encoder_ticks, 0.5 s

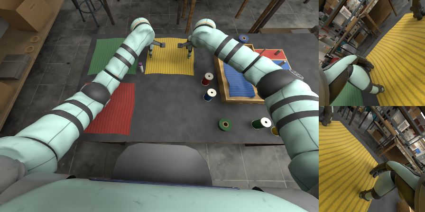R joints 73 34 -54 71 57 -77 74, 690 -120 12, 0 -1 -100, 100 0 0, 52, tips 12 7 105, 18 71 106, 3 72 105. L joints 63 13 -22 67 35 -89 60, 690 80 12, 0 1 -100, -100 -1 0, 52, tips 12 -7 105, 18 -72 105, 3 -72 105. Torso joints 151. Base. Camera 189 4 494, 35 3 -94, 5 -100 -1
2877,2435,1434,2854,2700,1175,2891,52,12,7,105,18,71,106,3,72,105,2769,2190,1797,2806,2448,1041,2733,52,12,-7,105,18,-72,105,3,-72,105,151,0,0,2048

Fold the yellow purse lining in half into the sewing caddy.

2878,2429,1432,2840,2699,1183,2882,36,13,8,105,18,66,105,3,65,105,2772,2191,1794,2793,2447,1053,2728,35,12,-12,105,18,-65,105,3,-65,105,150,0,0,2048
